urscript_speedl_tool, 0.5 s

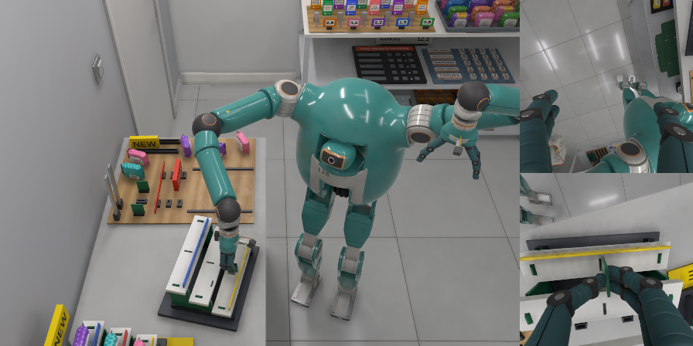R -112 1404 933, -2 99 -11, -23 -11 -97, 0, tips 0 -7 145, 12 7 147, -12 8 146. L 497 1021 989, 0 100 0, -93 0 38, 126, tips 0 75 145, 12 -74 147, -12 -74 147. Base. Camera 1543, -1 73 69, 100 1 0

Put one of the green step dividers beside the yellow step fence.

speedl(in_tool([-0.002, -0.011, 0.024, -0.04, -0.02, 0.04]), a=5) # right
rq_move(255) # right
set_thumb([0.000, -0.002, 0.004]) # right
set_index([0.000, 0.000, 0.000]) # right
set_middle([0.000, -0.004, -0.001]) # right
speedl(in_tool([0.000, 0.000, 0.000, 0.00, 0.00, 0.00]), a=5) # left
rq_move(0) # left
set_thumb([0.000, 0.000, 0.000]) # left
set_index([0.000, 0.000, 0.000]) # left
set_middle([0.000, 0.000, 0.000]) # left
set_base([0.000, 0.000, 0.000])
